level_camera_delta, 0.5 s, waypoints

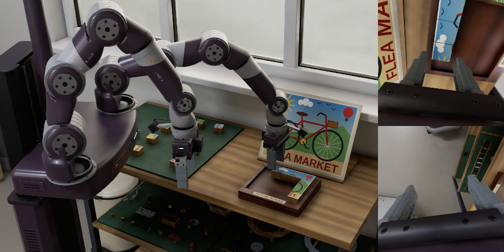R -53 834 1271, 0 100 0, 21 0 98, 94. L 234 1011 1585, 0 100 0, -57 1 -82, 50. Base. Camera 1085, -3 48 88, 100 6 0

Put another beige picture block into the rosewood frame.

R500500500 L342488601500554501506 B500500500
